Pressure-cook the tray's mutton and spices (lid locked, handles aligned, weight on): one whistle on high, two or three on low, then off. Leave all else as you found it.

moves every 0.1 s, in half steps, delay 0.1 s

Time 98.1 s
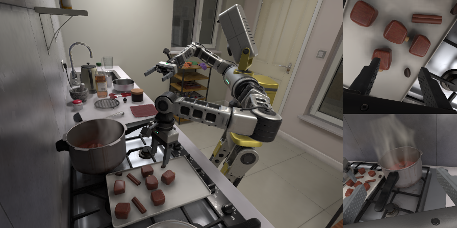C526 R480561477441527424421499561110e542537584 L500612378496600498434499575060e574562362

L523516493
L508506498502498498500
hold
hold
L500518500498504498500
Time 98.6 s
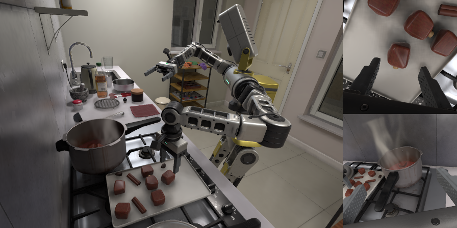C526 R480561477441527424421499561110e542537584 L505615376500600501432499573060e576563362

L502536502498508498500
L500548502
L500550500500502500500
L500546500500502500500
L500536500500502500497
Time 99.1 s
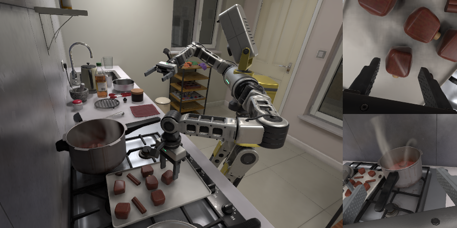C526 R480561477441527424421499561110e542537584 L505626376501600500435501576060e575564362

L500520500
L500508500500500500497
hold
L500500500500500502497
hold
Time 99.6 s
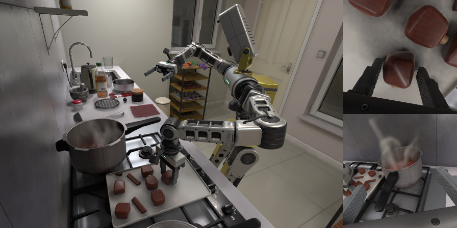C526 R480561477441527424421499561110e542537584 L505630376501600500435501576051e575564362

L500498500500500500497
hold
L500500500500500500497
hold
hold
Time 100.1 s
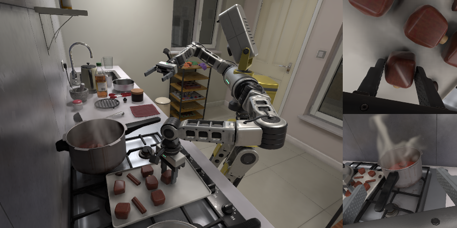C526 R480561477441527424421499561110e542537584 L505630376500600500435500576046e575564362

L500500500500500500497
hold
hold
L500478500
L497452503
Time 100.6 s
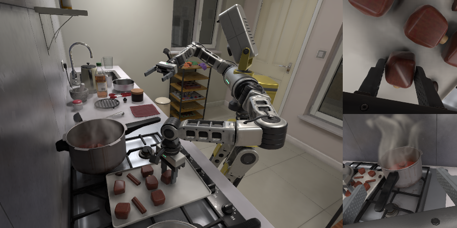C526 R480561477441527424421499561110e542537584 L505630376500600500435500576045e575564362

L480422510499500506500
L457404519501500512500e479478507
L431406531502500518500e460466513
L411418542503500522500
L403424545503500526500
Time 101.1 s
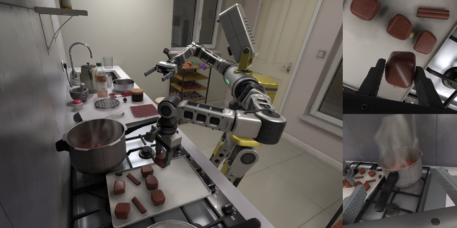C526 R480561477441527424421499561110e542537584 L494608382489599501436492576045e567558364

L401428546503500526500
L399434546502500526500
L394444549501500524500
L388462550503500522500
L387480553502500520500
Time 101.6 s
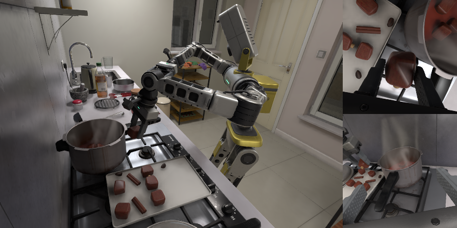C526 R480561477441527424421499561110e542537584 L466590396467594504439476576045e550550375

L385494553502500518500e424486563
L383498554502500518500
L383502554501500516500
L388508552499498516500
L407530542499498515500
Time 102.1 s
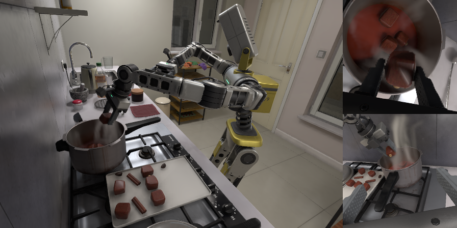C526 R480561477441527424421499561110e542537584 L435588411453588506444465575045e529549397

L433556531500500510500
L462576514501500506500
L486588503
L497592497
L502588498
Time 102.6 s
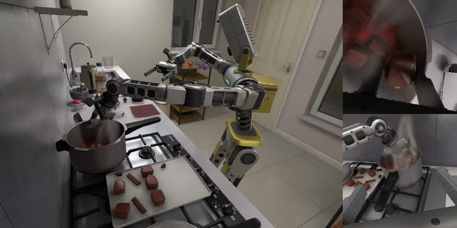C526 R480561477441527424421500561110e542537584 L422603418448585507446461574045e523558406

L502574498
L502554498498500502516
L500528500
L500510500500500500500
hold
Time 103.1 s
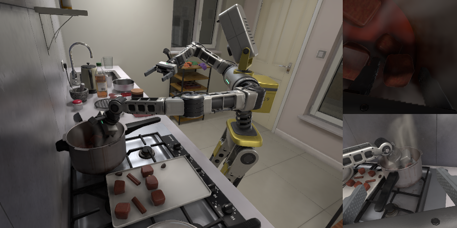C526 R480561477441527424421499561110e542537584 L422621417447584506446461575061e523566406

hold
hold
hold
L500478500
L500454500
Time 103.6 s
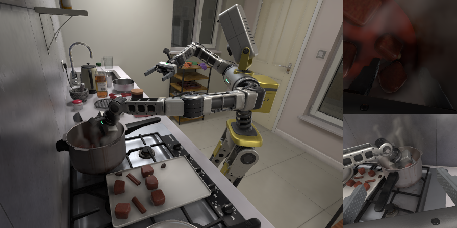C526 R480561477441527424421499561110e542537584 L422621417447585506446461575061e523566406

L500422500
L502398500
L516388488500502498500
L533400473499504494500
L559436449498508492500
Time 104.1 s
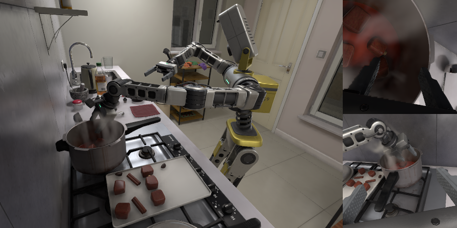C526 R480561477441527424421500561110e542537584 L425596416448585506447462575061e525553402

L580474432496510489500e558476418
L592496421495510487500e568484416
L594502423495512487500e573500421
L594504423495512487500e569508430
L594504421497512486497e571508440
